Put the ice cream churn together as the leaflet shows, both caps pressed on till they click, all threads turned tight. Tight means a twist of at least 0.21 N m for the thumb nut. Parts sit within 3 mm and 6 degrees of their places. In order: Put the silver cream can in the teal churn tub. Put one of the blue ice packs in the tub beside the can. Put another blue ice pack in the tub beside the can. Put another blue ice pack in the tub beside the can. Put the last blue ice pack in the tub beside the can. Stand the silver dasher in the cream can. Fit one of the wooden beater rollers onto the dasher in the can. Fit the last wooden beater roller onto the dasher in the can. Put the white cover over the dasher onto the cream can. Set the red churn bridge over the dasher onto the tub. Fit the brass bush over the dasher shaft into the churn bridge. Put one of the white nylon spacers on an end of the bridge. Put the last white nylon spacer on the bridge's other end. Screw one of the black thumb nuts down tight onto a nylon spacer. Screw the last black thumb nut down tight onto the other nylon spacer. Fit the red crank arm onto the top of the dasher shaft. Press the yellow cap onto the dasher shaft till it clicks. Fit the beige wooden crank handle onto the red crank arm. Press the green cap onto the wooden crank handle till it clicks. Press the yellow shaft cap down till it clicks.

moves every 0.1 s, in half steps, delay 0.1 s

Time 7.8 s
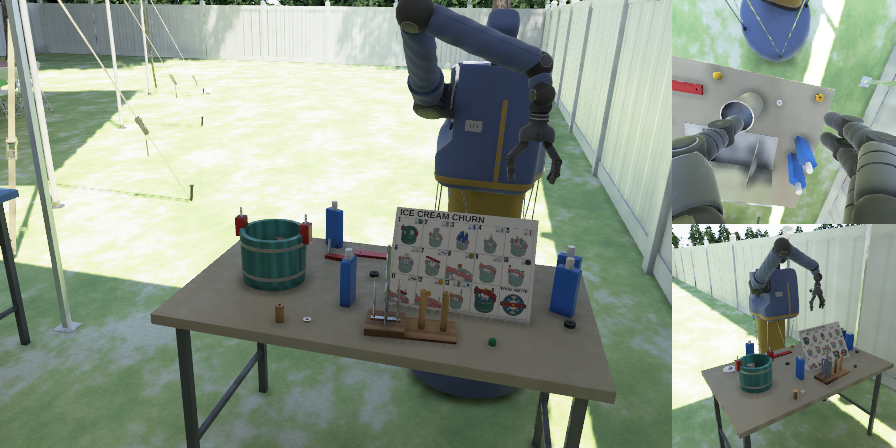C521 R663621701501600500599499487100t500437677i515560678m485560678e560495713

R418564482499492502500t500493499
R418568482499492502500
R420568482499490502500
R426572485499490502500e444546499
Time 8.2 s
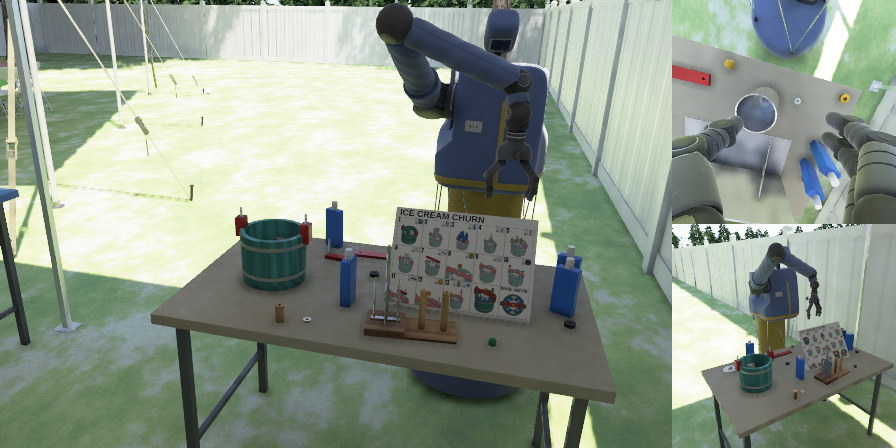C521 R645635696502600501600498494106t500435677i515564678m485564678e546504713

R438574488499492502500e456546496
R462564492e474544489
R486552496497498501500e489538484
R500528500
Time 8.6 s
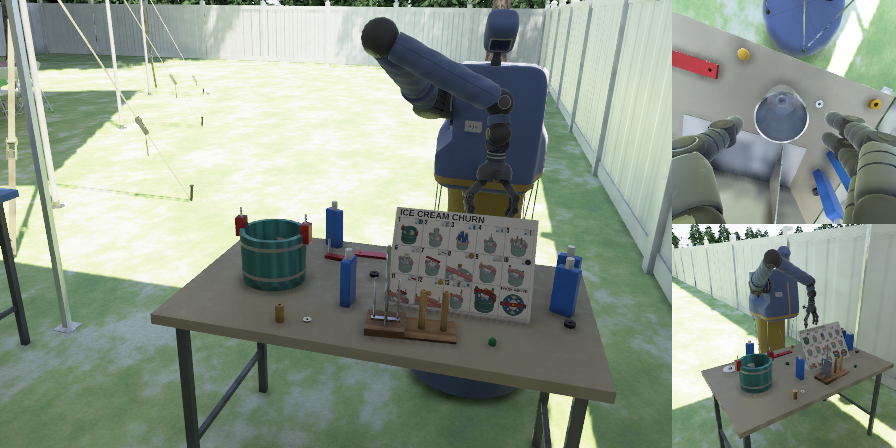C521 R631651694501600501600499499107t500435677i515564678m485564678e536514712

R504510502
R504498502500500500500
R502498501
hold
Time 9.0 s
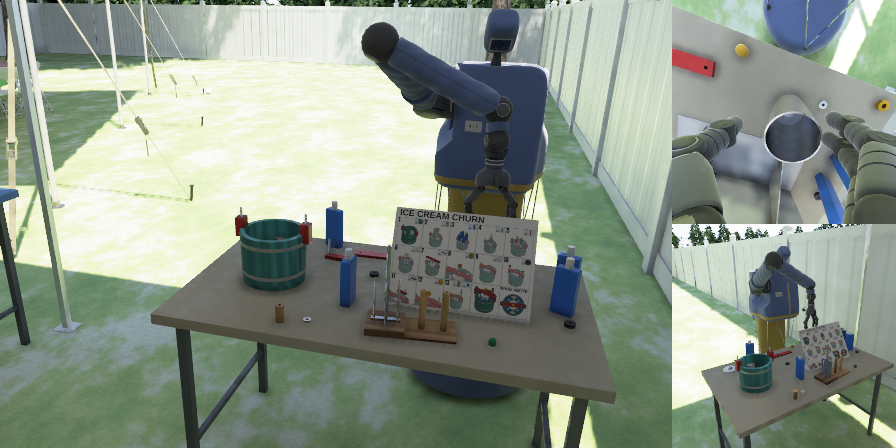C521 R631655693501600500600499500107t500435677i515564678m485564678e537516710

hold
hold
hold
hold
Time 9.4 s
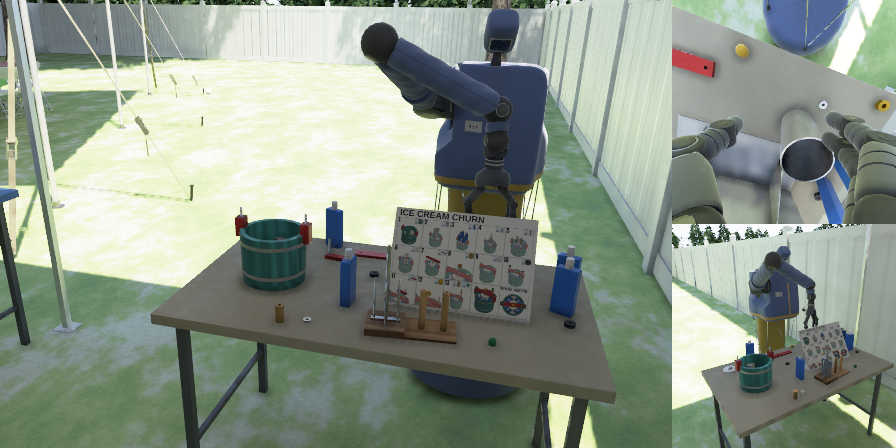C521 R631655693501600500600499500107t500435677i515564678m485564678e536516710

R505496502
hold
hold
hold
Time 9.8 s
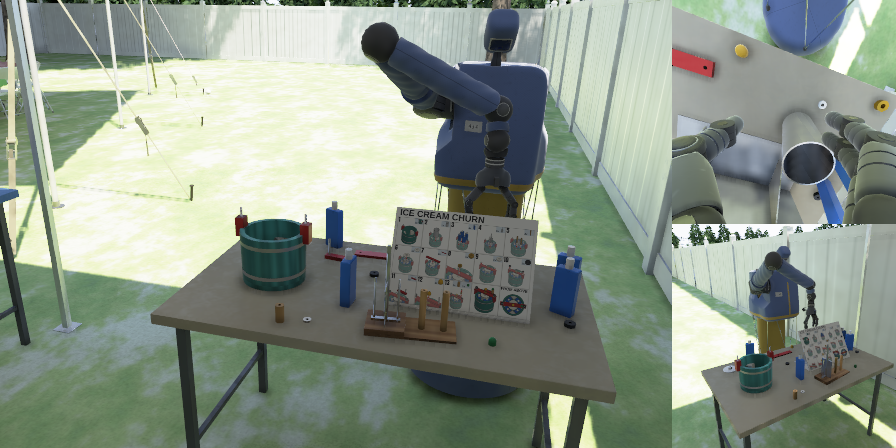C521 R631654693501600500600499500107t500435677i515564678m485564678e537516710

R508482492
R515470480
R530476461
R542492444
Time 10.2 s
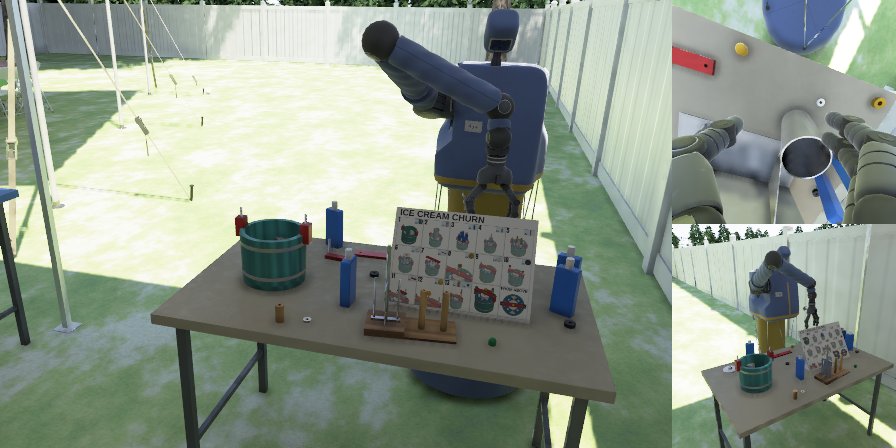C521 R632651691501600500600499500107t500435677i515564678m485564678e537514711

R547504433e550508472
R544510434
R535508450
R523506468
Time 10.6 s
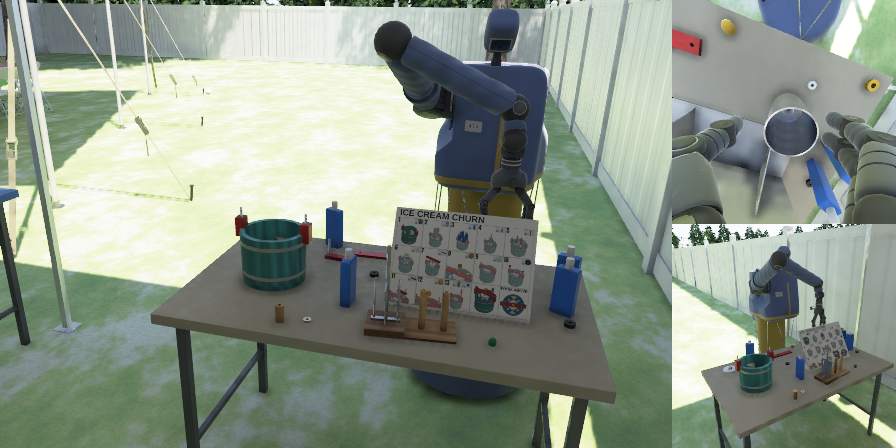C521 R641652678501600501600499500107t500435677i515564678m485564678e547515705

R513502481
hold
R504498500
R504498502
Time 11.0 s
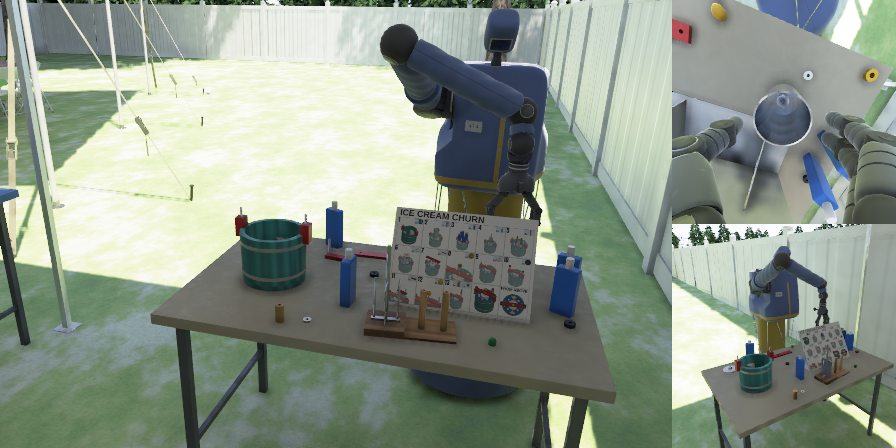C521 R644653673501600500600499500107t500435677i515564678m485564678e550517703

hold
hold
R503516499
R501534498499500502500
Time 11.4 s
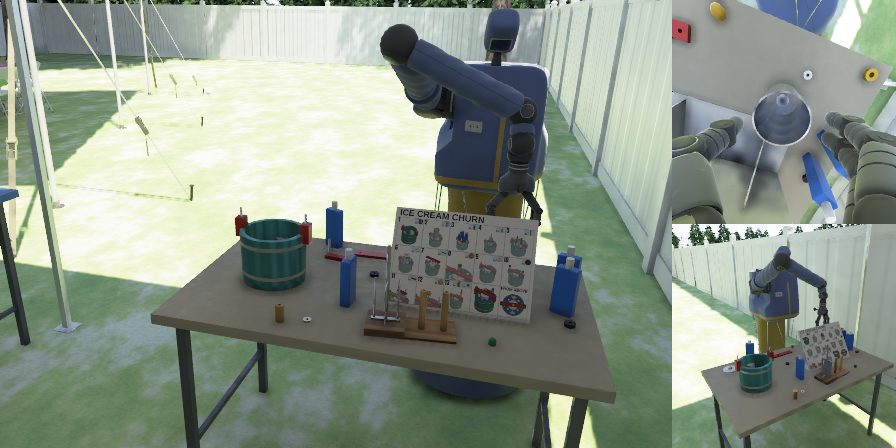C521 R644653673501600500600499500107t500435677i515564678m485564678e551517703

R501544498
R502540501e504526486
R501534503e502522490
R501526503
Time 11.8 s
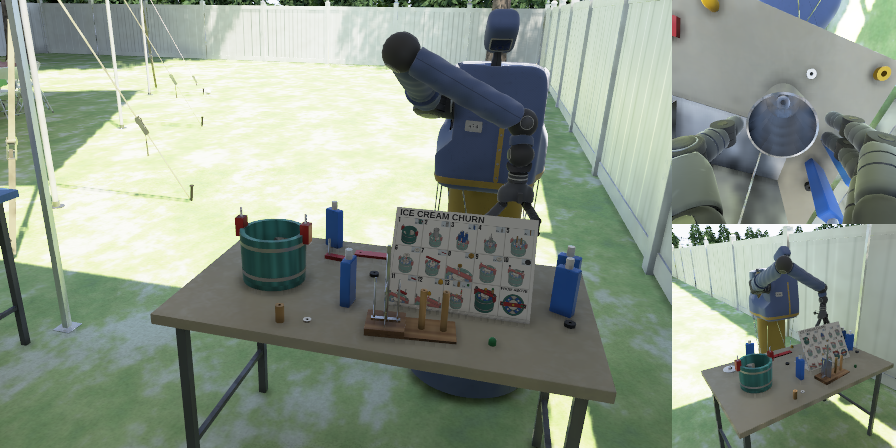C521 R644662673501600500600499500107t500435677i515564678m485564678e552523700

R502512501
hold
hold
Rt500510500i500496500m500496500
R504498502
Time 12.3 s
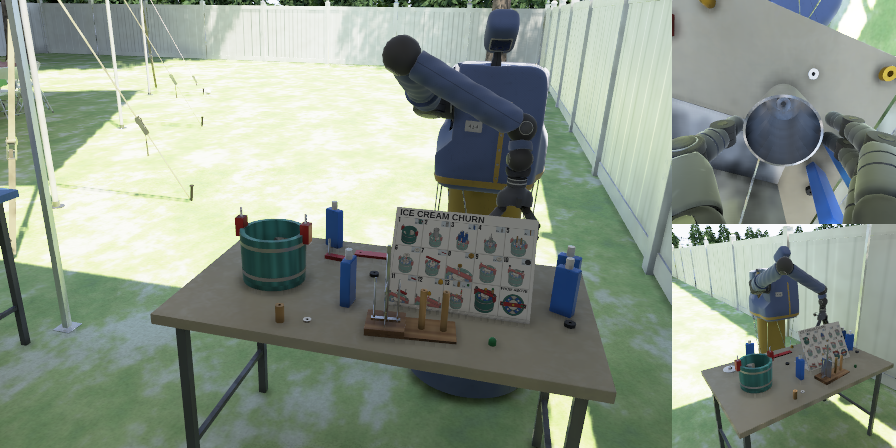C521 R644665673501600500600499500106t500435677i515564678m485564678e552525699

Rt500506500i500496500m500496500
Rt500496500i500496500m500496500
Rt500494500i500496500m500496500
Ri500495500m500495500
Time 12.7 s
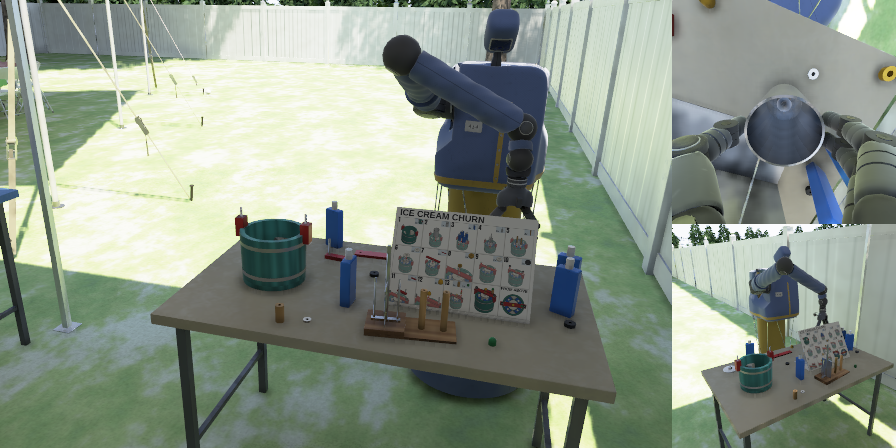C521 R644665673501600500600499500096t500440677i515559678m485559678e552525699

Rt500498500i500495500m500495500
Ri500495500m500495500
Rt500502500i500500499m500500499
Rt500508500i500497500m500497500
Rt500515500i500492500m500492500
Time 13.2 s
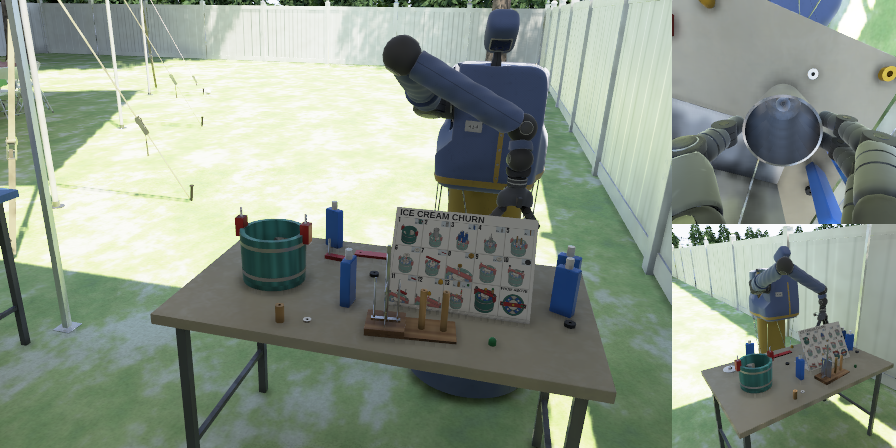C521 R644665673501600500600499500094t500437677i515554678m485554678e552525699

Rt500520499i500486499m500486499
Rt500520499i500486499m500485499
Rt500523498i500483499m500483499
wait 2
R502494501i500483498m500483498
R502486501e498492499
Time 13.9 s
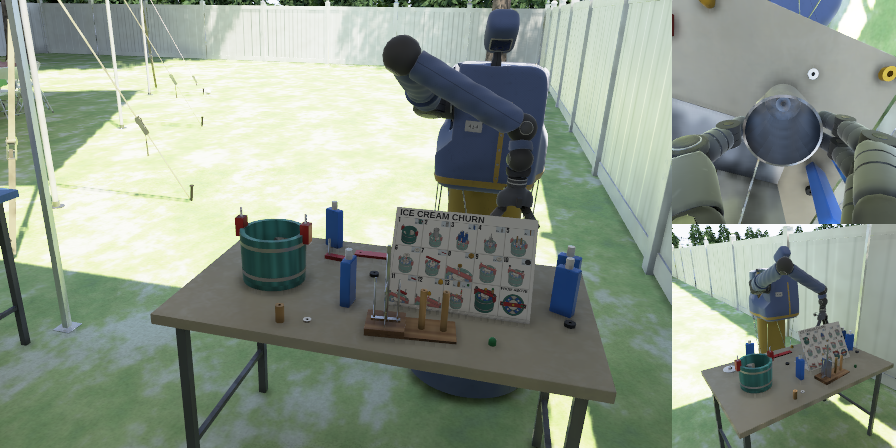C521 R644665673501600500600499500086t500443677i515552678m485552678e552525699

R502472501e498478499
R504458502e498464499
R504446502e497456503
R502444501e497456503
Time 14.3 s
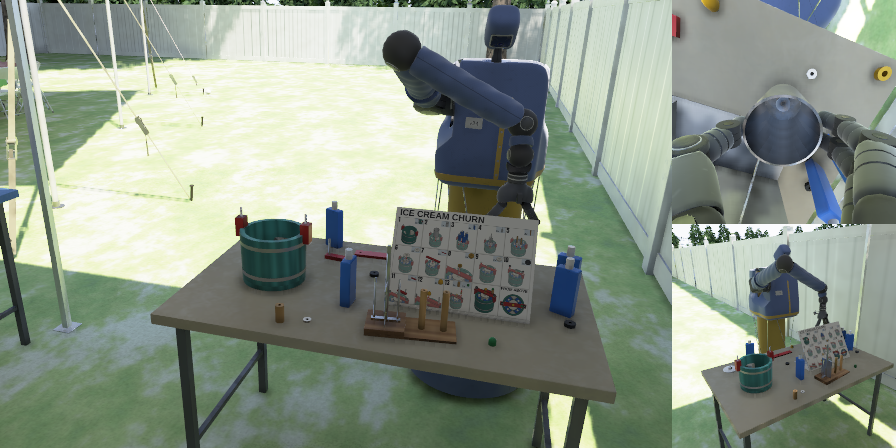C521 R644660673501600500600499500086t500443677i515552678m485552678e552520699

R502448501e495458502
R502458501e498462499
R502458501e498462499
R502456501e498462499
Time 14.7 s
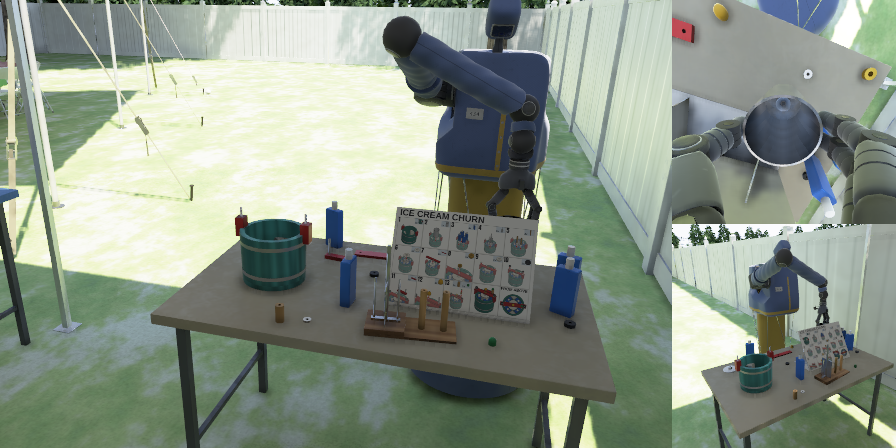C521 R644650673501600500600499500086t500443677i515552678m485552678e552511700

R504454502e497460501
R503456503e498464499
R501458503e498464499
R502458501e498462499
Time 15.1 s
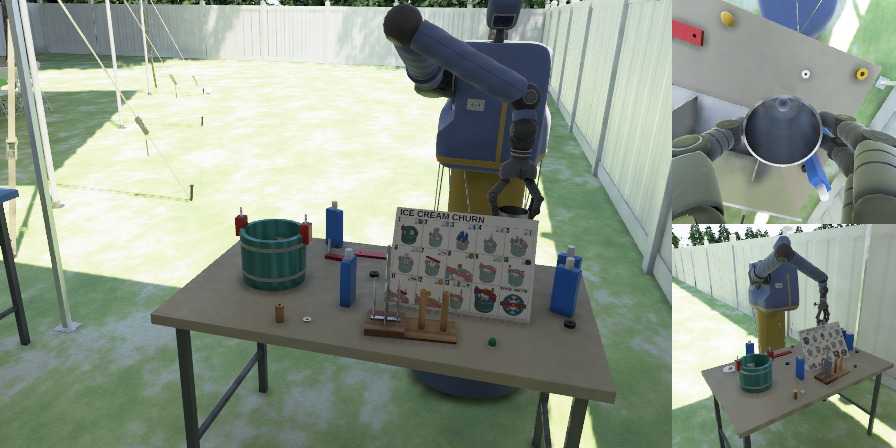C521 R644641673501600500600499500086t500443677i515552678m485552678e552502700

R502456501e498462499
R504454502e498460499
R504454502e498460499
R504458502e499464497
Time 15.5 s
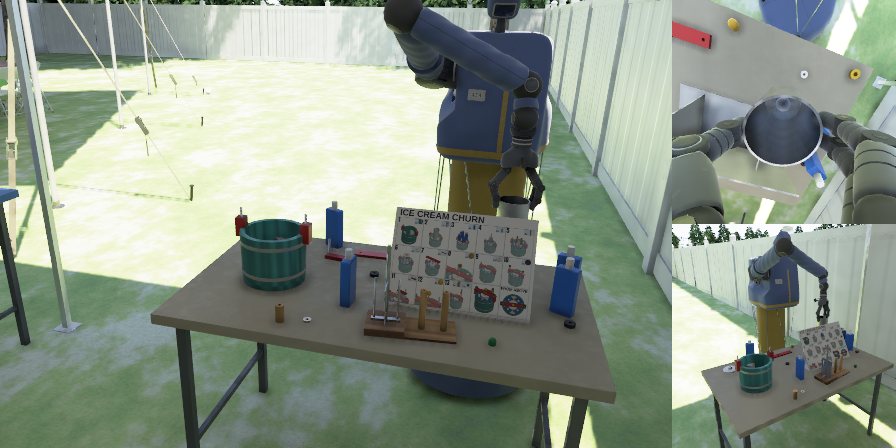C521 R644632673501600500600499500086t500443677i515552678m485552678e552493700

R502468501e500470496
R502480501e502482496
Re501496498
hold
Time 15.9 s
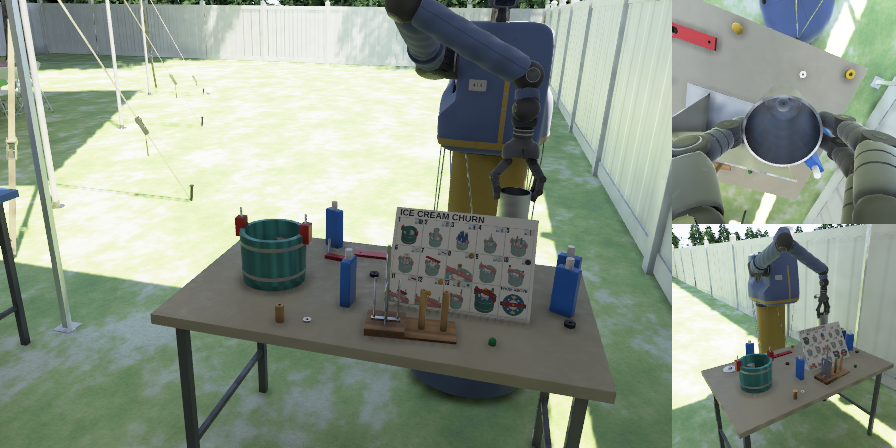C521 R644626673501600500600499500086t500443677i515552678m485552678e552486699

hold
hold
hold
R502470501
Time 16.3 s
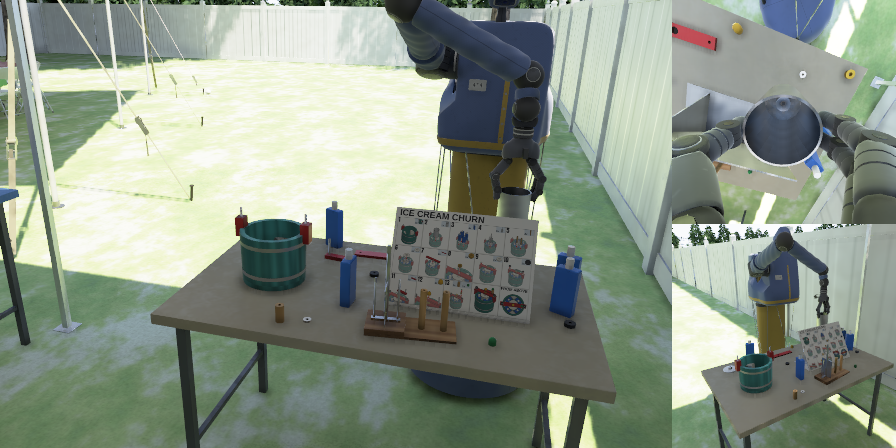C521 R644626673501600500600499500086t500443677i515552678m485552678e552486699

R499440502
R488412501e479446532
R477402503e468438543
R456400500e452438553
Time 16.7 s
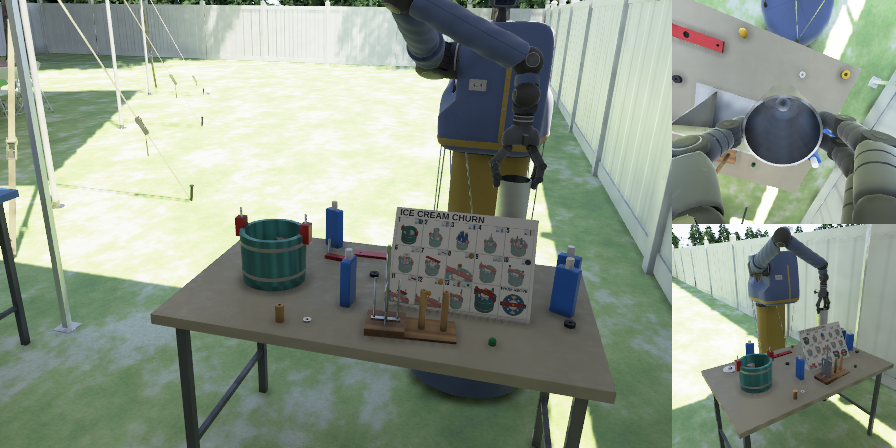C521 R642614673501600499600499500086t500443677i515552678m485552678e550480703

R438410501e441448559
R421426500e434458561
R410440500e427468562
R402454500e423480560
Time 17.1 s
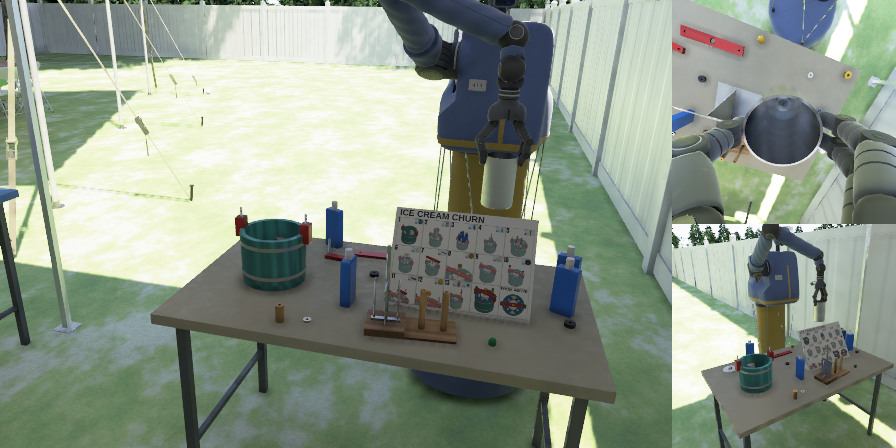C521 R627597673501600499600499500086t500443677i515552678m485552678e538468715

R399466501e425488561
R396478502e425494561
R394484503e428500560
R393488501e430504559
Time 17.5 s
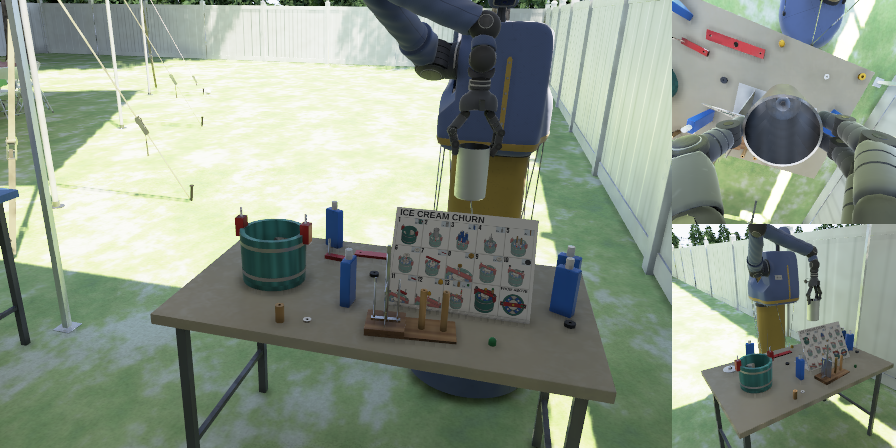C521 R605591673501600500600499500086t500443677i515552678m485552678e522464729

R393492501e435506559
R394494502e440508557
R394494502e442510557
R394494502e446512557
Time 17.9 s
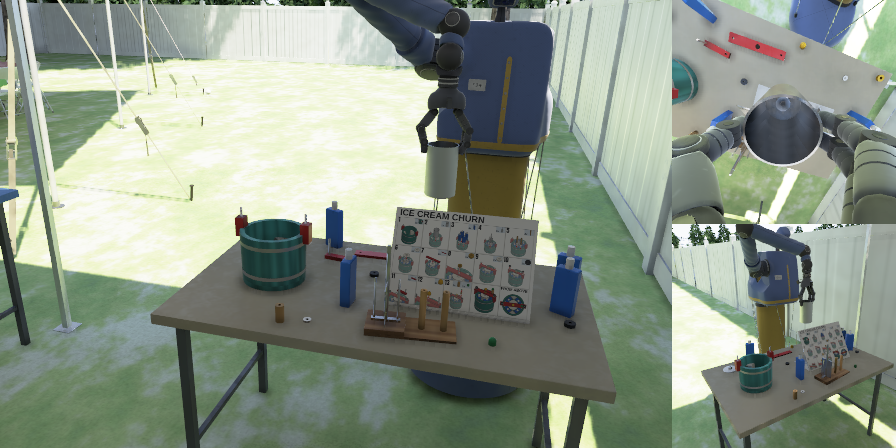C521 R582590673501600500600499500086t500443677i515552678m485552678e507465742

R394494503e449512556
R394494503e454512554
R394494502e457512553
R394494502e460514550
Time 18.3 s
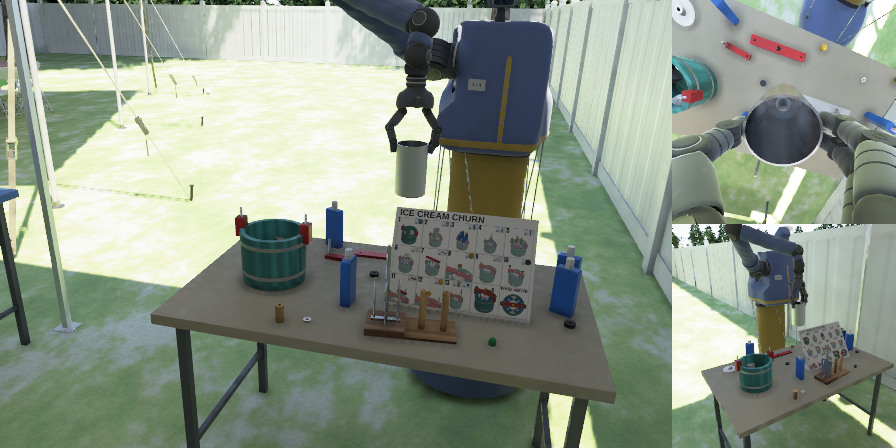C521 R558590673501600500600499500087t500443677i515552678m485552678e496467755

R394492502e464514547
R394494503501502503500e467516545
R394494502e471516542
R394494502e472514540
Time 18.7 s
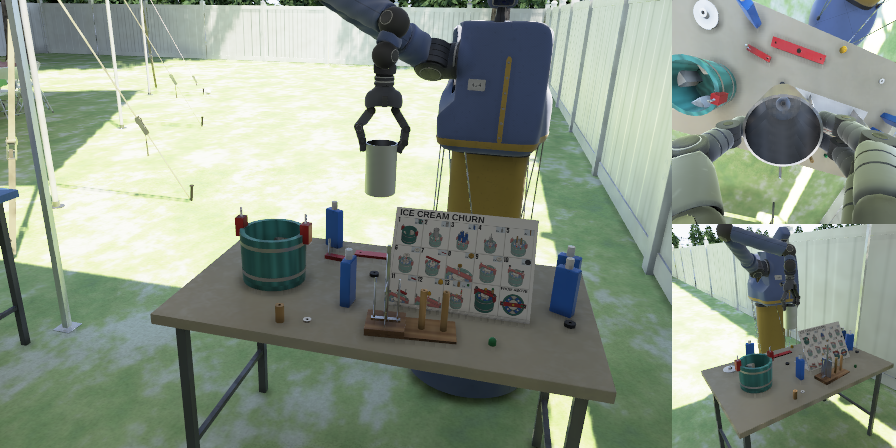C521 R535590674501600500600499500087t500443677i515552678m485552678e488470766

R396492502e475514537
R394494502e479512532
R394494502e481514529
R394492502499500502500e483514523
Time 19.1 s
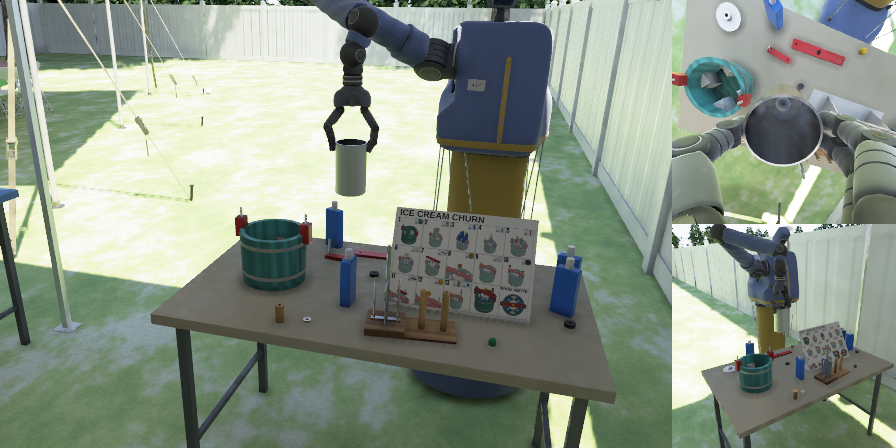C521 R511590674501600500600499499087t500443677i515552678m485552678e482473775

R394494502e485514520
R394498502e488514512
R394500502e490514509
R394506502e490518502
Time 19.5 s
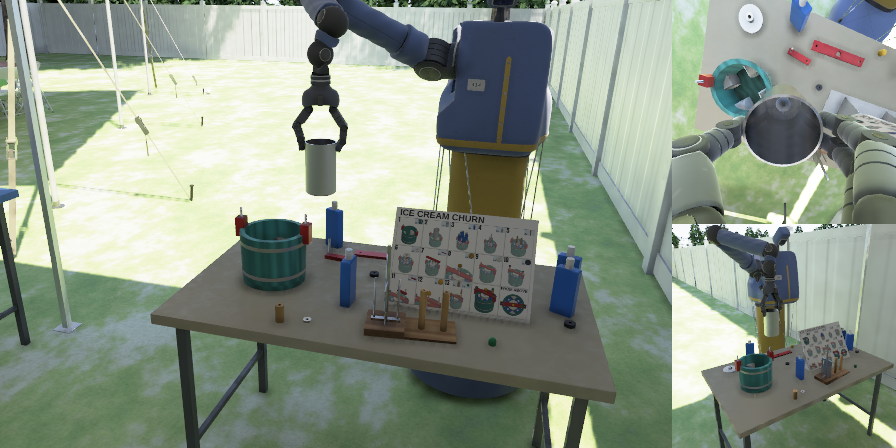C521 R488590674502600500600498500087t500443677i515552678m485552678e479475780

R396512502e489526495
R399524501e479550493
R403536501e479554489
R418556503
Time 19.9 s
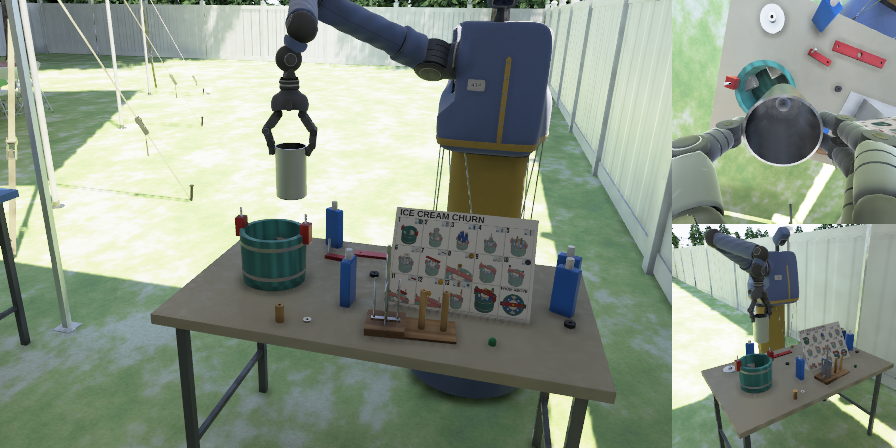C521 R465594674502600500600498500087t500443677i515552678m485552678e476481781

R440566502499500502500e482558481
R471564502e480566485
R490550502e485552489
R504526502499500502500
